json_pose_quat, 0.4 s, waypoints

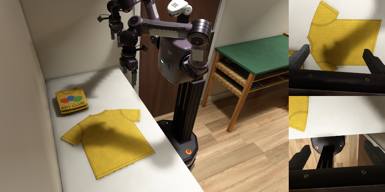R 407 -167 1203, 0 0 -100, 0 -100 0, 110. L 451 160 1150, 0 0 -100, 0 100 0, 110. Base. Camera 786 1007 1753, -35 -70 -62, -90 43 3
{"right": {"position": [0.407, -0.167, 1.203], "rotation": [0.000, 1.000, 0.000, 0.000], "gripper": 0.110}, "left": {"position": [0.451, 0.160, 1.150], "rotation": [0.000, 0.000, 1.000, 0.000], "gripper": 0.110}, "base": [0.000, 0.000, 0.000]}

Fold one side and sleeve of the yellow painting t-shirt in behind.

{"right": {"position": [0.411, -0.169, 1.201], "rotation": [0.000, 1.000, 0.000, -0.001]}, "left": {"position": [0.456, 0.159, 1.148], "rotation": [-0.001, 0.000, 1.000, 0.000]}}
